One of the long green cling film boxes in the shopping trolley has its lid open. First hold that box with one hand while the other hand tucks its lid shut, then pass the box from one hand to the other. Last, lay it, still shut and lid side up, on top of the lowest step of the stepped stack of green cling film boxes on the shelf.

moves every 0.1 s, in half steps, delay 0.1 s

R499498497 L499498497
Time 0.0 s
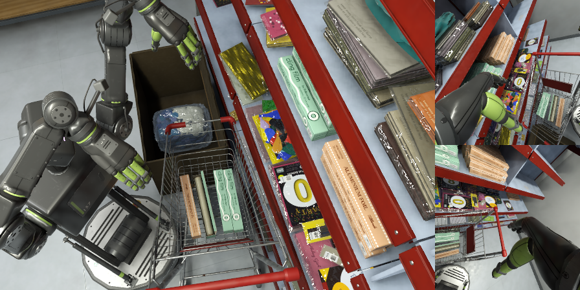C562 R441710344499600499588501452096t515488623i521606624m504606625r487607622l472604602e375698305 L465693415499600500412499548096t515512623i521394624m504394625r487393622l472396602e418708454

L501500498
L504504506499496502500
L513514517499488504500
L523526532495480507500
L529536543494474511500
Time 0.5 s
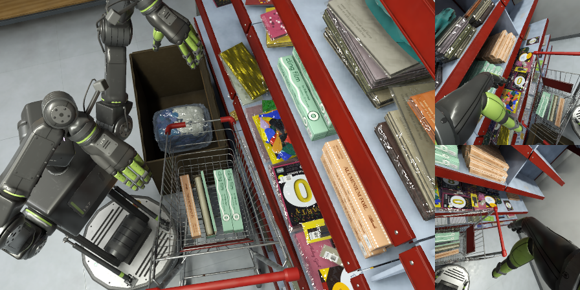C562 R441710344499600499588500452096t515488623i521606624m504606625r487607622l472604602e375698305 L466694417498600499411498545096t515512623i521394624m504394625r487393622l472396602e418709456

L538550554495468513500e500526534
L544566561495462515500e500534540
R499500496 L548582566493456519500e504544546
L552600568493454521500e509552550
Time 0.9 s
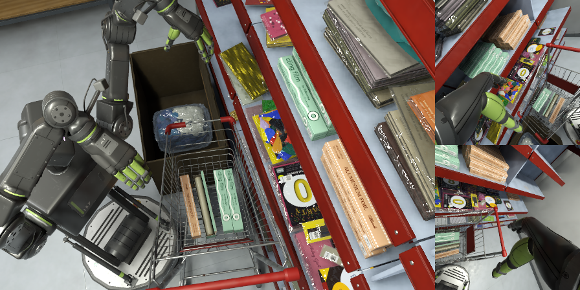C562 R441710344499600499588500452096t515488623i521606624m504606625r487607622l472604602e375698305 L474705429489599493403491523096t515512623i521394624m504394625r487393622l472396602e419715463

L553616566494456523500e514558550
L550632556497456526500e519564547
L548646545499458527500e522570546
L544656531501462526500
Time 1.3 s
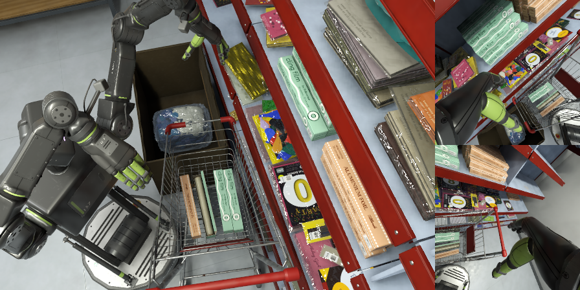C562 R441710344499600499588500452096t515488623i521606624m504606625r487607622l472604602e375698305 L484730443476595482404474491096t515512623i521394624m504394625r487393622l472396602e421727474

L538666514504466525500
L530670494505472521500
L524666475508480518500e539586521
L518658457510488512500e549588511
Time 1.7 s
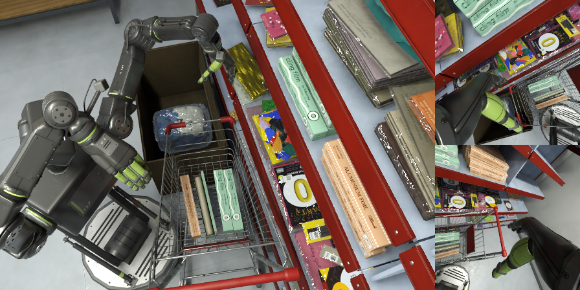C562 R441710344499600499588501452096t515488623i521606624m504606625r487607622l472604602e375698304 L492766446464590475416457467096t515512623i521394624m504394625r487393622l472396602e427744482

L513646441512496507500e550582503
L510630425511502498500e551572493
L505614415512508491500e552566487
L502594407509512486500e550560484
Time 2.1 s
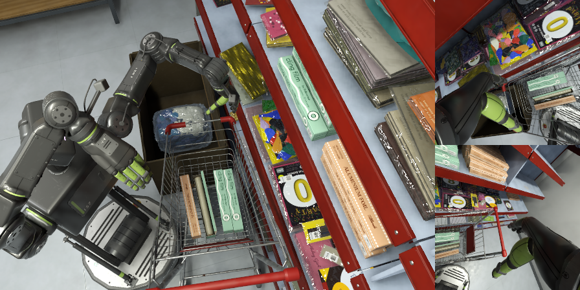C562 R441710344499600499588501452096t515488623i521606624m504606625r487607622l472604602e375698304 L495798435460590481420456460096t515512623i521394624m504394625r487393622l472396602e438761483

L496576405505516485500e547550477
L492560406502518484500e543544475
L486546414500518483500e538534478
Re502498501 L484532420497518484500e532524477
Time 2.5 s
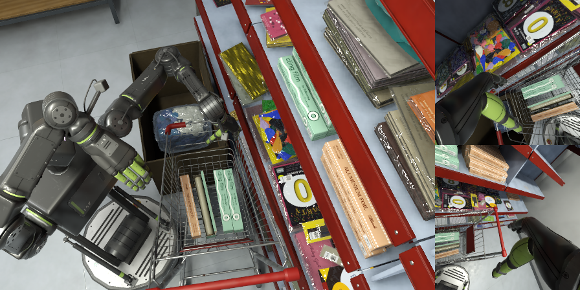C562 R441710344499600499588500452096t515488623i521606624m504606625r487607622l472604602e375698304 L496814418467594488412465466096t515512623i521394624m504394625r487393622l472396602e449773478

L484520433497516486500e528514480
L486514446496512488500
L486508461496508492500
L491504478499504497500
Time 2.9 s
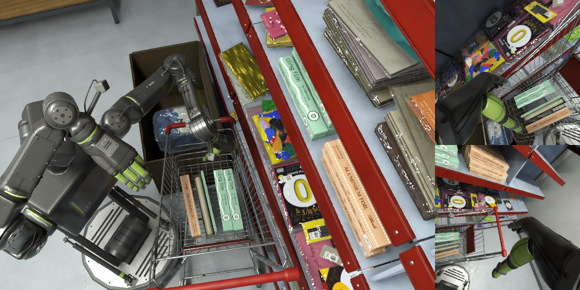C562 R441710344499600499588501452096t515488623i521606624m504606625r487607622l472604602e375698304 L493821401478597490405476479096t515512623i521394624m504394625r487393622l472396602e455778473

L496500492499502497500
hold
L498498499500500500500
hold
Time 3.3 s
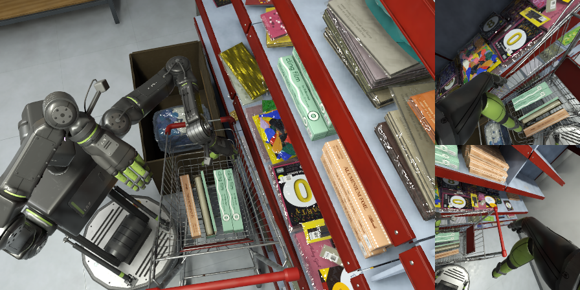C562 R441710344499600499588501452096t515488623i521606624m504606625r487607622l472604602e375698304 L492822398479597490404478481096t515512623i521394624m504394625r487393622l472396602e456779472

Lt500496501i500504501m500505500r500505500l500503502
L496508499t500489501i500512501m500512500r500512500l500509505
L492522497i500514501m500512500r500512500
L486546497t500487500i500512500m500512500r500512500l501509504
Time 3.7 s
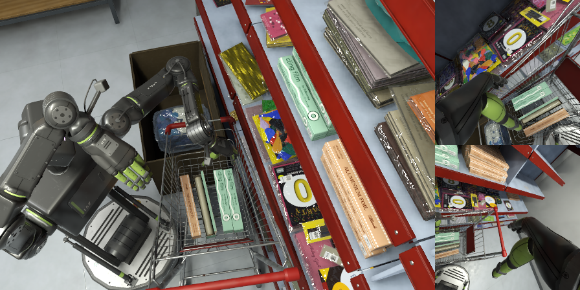C562 R441710344499600499588501452096t515488623i521606624m504606625r487607622l472604602e375698304 L492823398479597490404477481093t515507624i521400626m504399625r488399622l472399604e457779472

L482568498t500488500i500510500m500512500r500512500l501510503
L480586497t500491501i500504500m500503500r500507500l501506502
L476598496t500496500i500502500m500503500l500505501
L474606495t500490500i500504500m500502500r500501500
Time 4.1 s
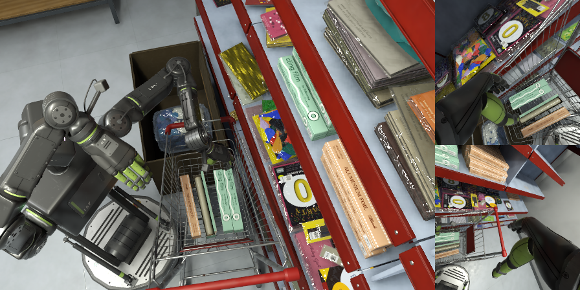C562 R441710344499600499588501452096t515488623i521606624m504606625r487607622l472604602e375698304 L489834398479597490404477481066t515494624i521413626m504413625r488413622l473411609e456781472

L474606495t501476497i500512499m500508499
L476604496501500498500t500496500i500503500m500502500e507532488
L474604495t500508500i500497500r500501500
L474604495
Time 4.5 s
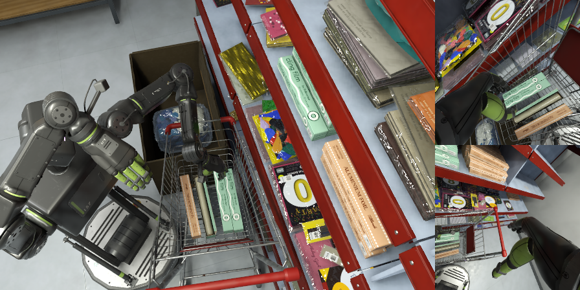C562 R441710344499600499588501452096t515488623i521606624m504606625r487607622l472604602e375698304 L484860397479597489405477481041t516476624i521422625m504418625r488414622l473413609e456788470

L474604495
L476604496
L475604497
L474604497503502499500
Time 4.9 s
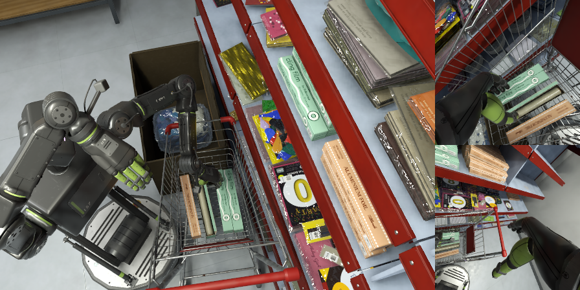C562 R441710344499600499588501452096t515488623i521606624m504606625r487607622l472604602e375698304 L479880396479597489405477481059t515490624i521416625m504415625r488415622l473413609e457799466

L474602495e496556471
L478592496500500500500
L480580497
L486558497
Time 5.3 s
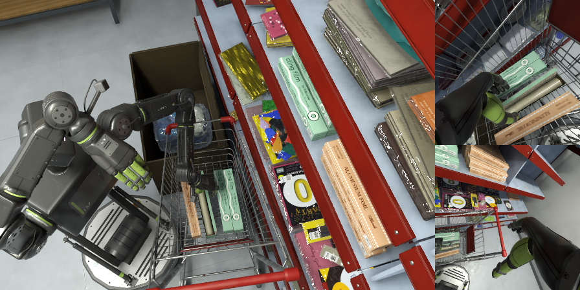C562 R441710344499600499588501452096t515488623i521606624m504606625r487607622l472604602e375698305 L474905395479597490404477481060t515490624i521416625m504415625r488415622l473413609e456811460

L490536498
L494516500
L498504499
hold
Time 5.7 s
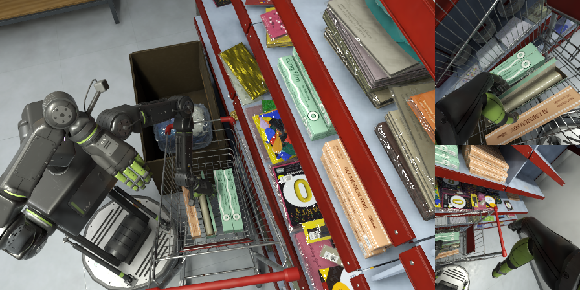C562 R441710344499600499588501452096t515488623i521606624m504606625r487607622l472604602e375698305 L472914395479597490405477481060t515490624i521416625m504415625r488415622l473413609e454817457

hold
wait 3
L499496497
hold
hold
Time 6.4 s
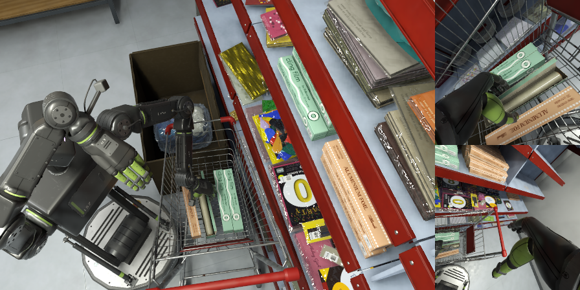C562 R441710344499600499588501452096t515488623i521606624m504606625r487607622l472604602e375698305 L472914394479597490405477481060t515490624i521416625m504415625r488415622l473413609e454817457

hold
L500510500
L503526499
L505546498
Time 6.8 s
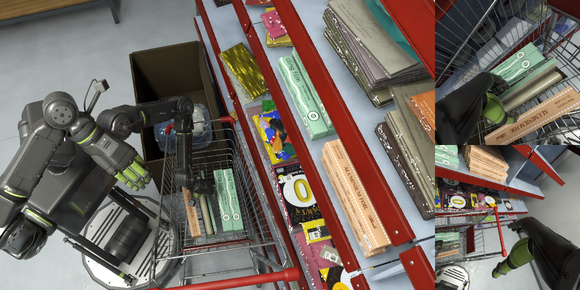C562 R441710344499600499588501452096t515488623i521606624m504606625r487607622l472604602e375698305 L472916394479597490404477481060t515490624i521416625m504415625r488415622l473413609e454817457

L508558496e496530471
L505558498e494530468
L503552499e492528474
L498546499e489526477
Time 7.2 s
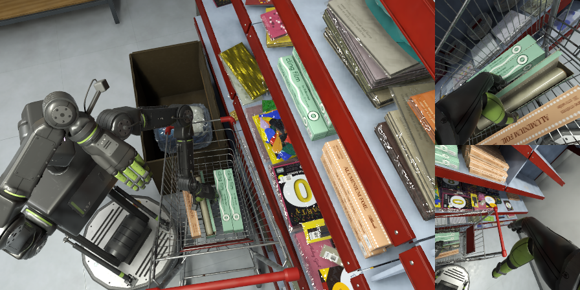C562 R441710344499600499588500452096t515488623i521606624m504606625r487607622l472604602e375698304 L474928394479597490405477481060t515490624i521416625m504415625r488415622l473413609e453823451

L498540499501498498500e490524480
L500532500
L498524499
L500512500500500500500
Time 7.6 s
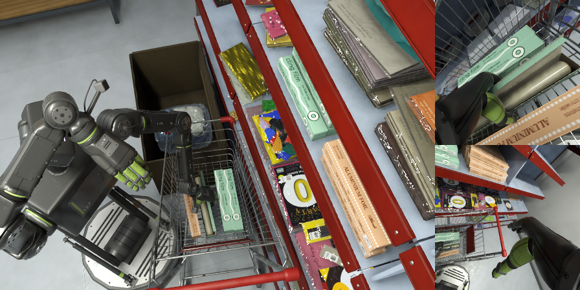C562 R441710344499600499588501452096t515488623i521606624m504606625r487607622l472604602e375698305 L474936394479597490405478480059t515490624i521416625m504416625r488415622l473413609e451828446

hold
hold
hold
hold
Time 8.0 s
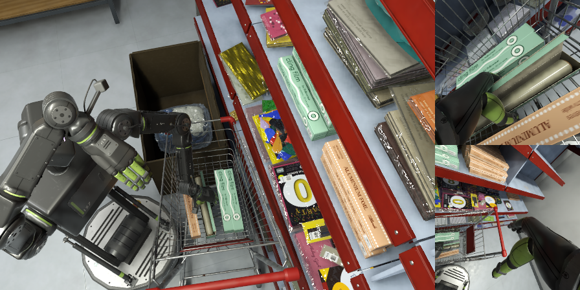C562 R441710344499600499588500452096t515488623i521606624m504606625r487607622l472604602e375698305 L474937394480597490404478480059t515490624i521416625m504416625r488415622l473413609e450829446

hold
hold
hold
Lm500498501
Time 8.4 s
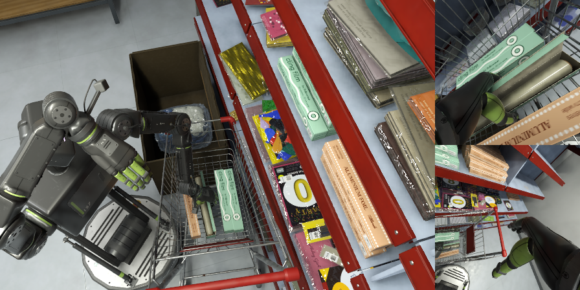C562 R441710344499600499588501452096t515488623i521606624m504606625r487607622l472604602e375698305 L474937394480597490404478480059t515490624i521416625m504416625r488415622l473413609e450829446

hold
Lt500497500i500502500m500501501r500502500l500502500
Lt500495500i500505500m500505500r500505500l500505500
Lt500495500r500505500
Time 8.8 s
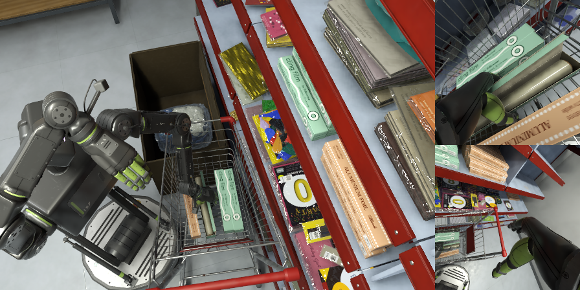C562 R441710344499600499588501452096t515488623i521606624m504606625r487607622l472604602e375698305 L474937394480597490404478480057t515489624i521417625m504417625r488416622l473415609e450829446

Lt500496500i500505500m500505500r500505500l500504500
Lt500501500i500505500m500505500r500505500l500504500
Li500505500m500505500r500505500l500504500
Li500505500m500505500r500505500l500504500
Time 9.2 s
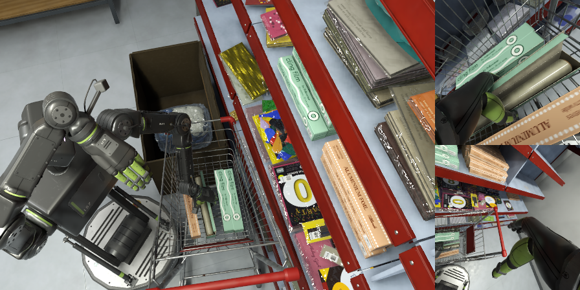C562 R441710344499600499588501452096t515488623i521606624m504606625r487607622l472604602e375698305 L473937394479597490405477480048t515487624i521423625m504424625r488423622l473421609e450829446

Li500505500m500505500r500505500l500504500
Li500505500m500505500r500505500l500505500
Li500505500m500505500r500505500l500505500
Li500506500m500502500r500505500l500505500
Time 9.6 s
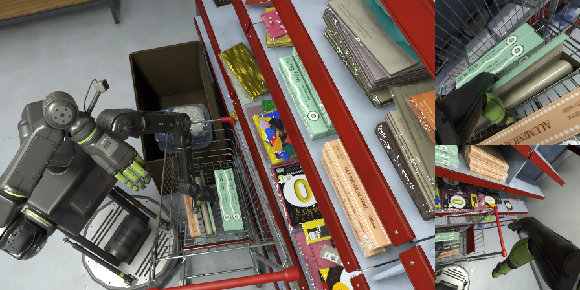C562 R441710344499600499588501452096t515488623i521606624m504606625r487607622l472604602e375698305 L474937394479597490405477480044t515488624i521429626m504429625r488429622l472426609e450829446

Lt500492499i500503499r500505500l500506500
Lt501482498i500505498m500502499
Lt501474496i500509497m500505498r500503499
Lt501475496i500511498m500506498r500504499
